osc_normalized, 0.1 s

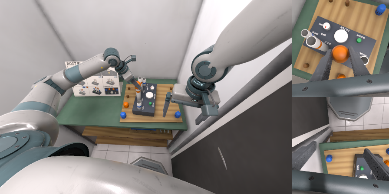R 352 -74 328, 0 0 -100, 0 100 0, 128. L 584 199 235, 30 -34 -89, -77 -64 -1, 43. Camera 126 21 708, 61 16 -78, 26 -97 0

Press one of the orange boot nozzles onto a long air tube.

[0.000, 0.000, 0.000, 0.000, 0.000, 0.000, -1.00, 0.000, 0.000, -0.017, 0.000, 0.000, 0.000, 0.49]
